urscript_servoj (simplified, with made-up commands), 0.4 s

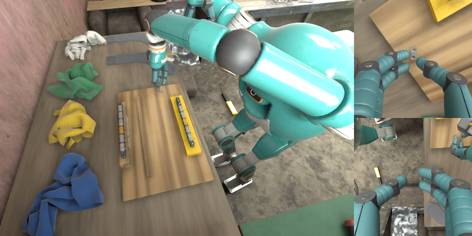R joints 154 94 -65 130 141 -110 91, 289 -231 229, 0 0 -100, 99 -17 0, 18, tips 0 -18 145, 12 17 146, -12 17 147. L joints 155 5 -102 56 -52 80 125, 452 -214 56, 3 3 -100, 65 76 5, 9, tips 0 13 145, 12 -13 146, -12 -13 147. Torso joints 293. Base. Camera 601 334 550, -23 -57 -79, -93 38 1
right: servoj([2.6872, 1.6405, -1.1284, 2.2611, 2.4684, -1.9174, 1.5823])
right: rq_move(219)
right: set_thumb([0.000, -0.018, 0.145])
right: set_index([0.012, 0.017, 0.146])
right: set_middle([-0.012, 0.017, 0.147])
left: servoj([2.6990, 0.0892, -1.7830, 0.9844, -0.9035, 1.4034, 2.1747])
left: rq_move(236)
left: set_thumb([0.000, 0.013, 0.145])
left: set_index([0.012, -0.013, 0.146])
left: set_middle([-0.012, -0.013, 0.147])
set_torso([0.293])
set_base([0.000, 0.000, 0.0000])

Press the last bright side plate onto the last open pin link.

left: servoj([2.6658, 0.0799, -1.8020, 1.0019, -0.9241, 1.3606, 2.1831])
left: set_index([0.012, -0.014, 0.147])
left: set_middle([-0.012, -0.012, 0.147])
